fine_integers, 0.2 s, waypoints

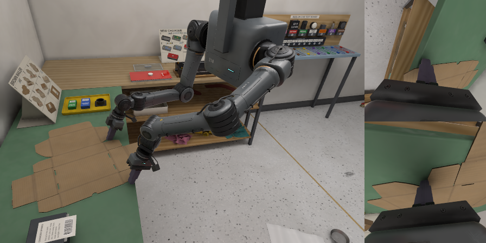R 564 -254 837, 42 -2 -91, 4 100 -1, 0. L 584 70 835, 46 0 -89, 89 -4 46, 0. Base. Camera 826 759 1632, -48 -67 -56, -83 55 5
56448,-25407,83683,553,27027,-206,0,58359,7047,83524,19919,19228,4902,0,0,0,0

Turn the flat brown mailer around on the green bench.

56349,-27169,83582,-1098,27009,161,7,54319,4606,83452,19106,20733,4523,0,-1,-5,-1
